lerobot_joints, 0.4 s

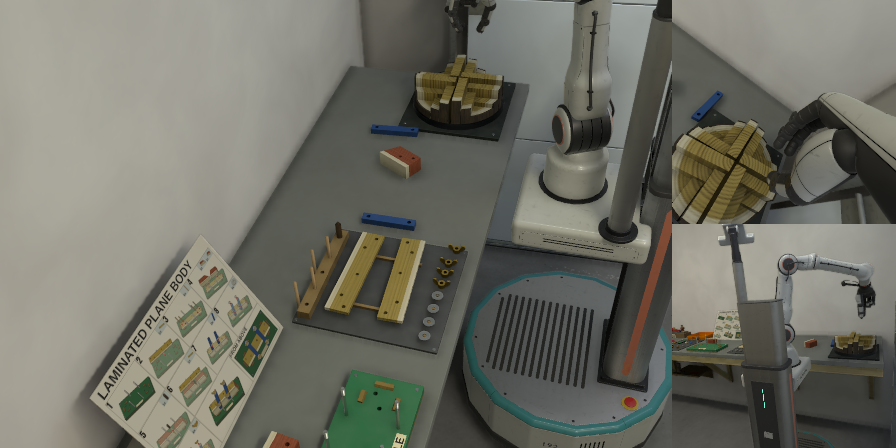R joints 63 2 103 19 73 -99, 412 -386 1113, 3 0 -100, 100 1 3, 36, tips 21 38 176, 34 95 178, 9 95 178, -14 57 94, -31 56 85. Torso joints 497. Base. Camera 46 1541 2164, 30 -67 -68, -94 -33 -9
{"j1.pos": 62.7, "j2.pos": 2.3, "j3.pos": 102.7, "j4.pos": 19.0, "j5.pos": 72.8, "j6.pos": -98.6, "grip.pos": 26, "thumb_x.pos": 21.4, "thumb_y.pos": 37.9, "thumb_z.pos": 176.2, "index_x.pos": 34.0, "index_y.pos": 94.7, "index_z.pos": 177.8, "middle_x.pos": 9.0, "middle_y.pos": 95.2, "middle_z.pos": 177.8, "ring_x.pos": -13.9, "ring_y.pos": 56.9, "ring_z.pos": 93.8, "little_x.pos": -30.6, "little_y.pos": 56.0, "little_z.pos": 85.0, "t1.pos": 496.5, "forward.pos": 0.0, "left.pos": 0.0, "turn_left.pos": 0.0}

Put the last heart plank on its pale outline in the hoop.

{"j1.pos": 63.9, "j2.pos": -1.8, "j3.pos": 106.7, "j4.pos": 18.3, "j5.pos": 74.4, "j6.pos": -99.8, "grip.pos": 26, "thumb_x.pos": 20.7, "thumb_y.pos": 37.7, "thumb_z.pos": 176.2, "index_x.pos": 34.0, "index_y.pos": 94.4, "index_z.pos": 177.8, "middle_x.pos": 9.0, "middle_y.pos": 95.2, "middle_z.pos": 177.8, "ring_x.pos": -14.0, "ring_y.pos": 56.8, "ring_z.pos": 93.5, "little_x.pos": -30.1, "little_y.pos": 55.9, "little_z.pos": 84.5, "t1.pos": 496.5, "forward.pos": 0.0, "left.pos": -0.2, "turn_left.pos": 0.0}
